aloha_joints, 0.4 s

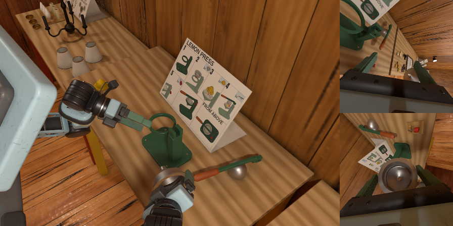R joints 85 47 -32 117 -94 75 135, 517 -150 273, 41 70 -58, -83 2 -56, 103. L joints 76 16 -27 130 36 -98 -94, 520 70 285, 74 -49 -47, 8 -62 78, 100. Torso joints 421. Base. Camera 366 -482 927, 28 64 -72, 91 -41 0
[1.325, 0.272, -0.466, 2.265, 0.624, -1.710, -1.643, 0.91, 1.476, 0.821, -0.567, 2.046, -1.633, 1.302, 2.359, 0.94, 0.421, 0.000, 0.000, 0.000]

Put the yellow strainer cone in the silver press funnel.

[1.312, 0.356, -0.475, 2.280, 0.665, -1.693, -1.751, 0.91, 1.476, 0.821, -0.566, 2.047, -1.633, 1.301, 2.359, 0.85, 0.421, 0.000, 0.000, 0.000]
